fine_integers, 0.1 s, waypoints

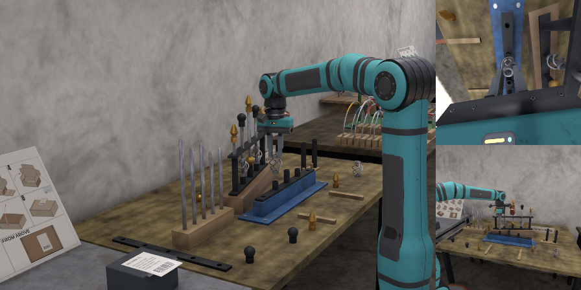R 597 -187 950, 0 0 -100, 93 36 0, 21. Base. Camera -493 1232 1410, 67 -70 -23, -73 -68 -3
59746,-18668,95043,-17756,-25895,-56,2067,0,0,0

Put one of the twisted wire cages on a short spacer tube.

59758,-18679,93617,-17773,-25907,-51,49,-4,67,3
